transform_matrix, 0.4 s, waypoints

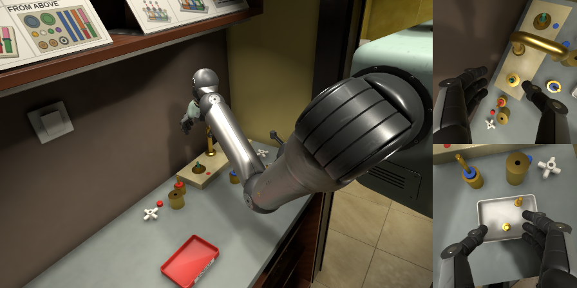R 446 -33 62, 49 7 -87, 17 -99 2, 62, tips 0 -40 145, 23 39 146, 0 40 147, -23 39 146. L 674 120 201, 45 -7 -89, -74 -59 -33, 62, tips 0 40 145, 23 -38 147, 0 -39 147, -23 -39 147. Base. Camera -93 556 664, 72 -47 -51, -59 -80 -9
right matrix: 0.854 0.169 0.493 0.446 0.155 -0.985 0.069 -0.033 0.497 0.017 -0.867 0.062; gripper: 0.062; thumb: 0.000 -0.040 0.145; index: 0.023 0.039 0.146; middle: 0.000 0.040 0.147; ring: -0.023 0.039 0.146
left matrix: 0.499 -0.739 0.453 0.674 -0.805 -0.589 -0.074 0.120 0.321 -0.328 -0.888 0.201; gripper: 0.062; thumb: 0.000 0.040 0.145; index: 0.023 -0.038 0.147; middle: 0.000 -0.039 0.147; ring: -0.023 -0.039 0.147
base: 0.000 0.000 0.000

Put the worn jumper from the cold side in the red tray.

right matrix: 0.830 0.300 0.470 0.446 0.270 -0.954 0.133 -0.032 0.488 0.016 -0.873 0.063; gripper: 0.047; thumb: 0.000 -0.032 0.145; index: 0.023 0.030 0.146; middle: 0.000 0.031 0.147; ring: -0.023 0.030 0.146
left matrix: 0.532 -0.720 0.447 0.682 -0.784 -0.618 -0.062 0.096 0.321 -0.317 -0.893 0.214; gripper: 0.047; thumb: 0.000 0.032 0.145; index: 0.023 -0.030 0.147; middle: 0.000 -0.030 0.147; ring: -0.023 -0.030 0.147
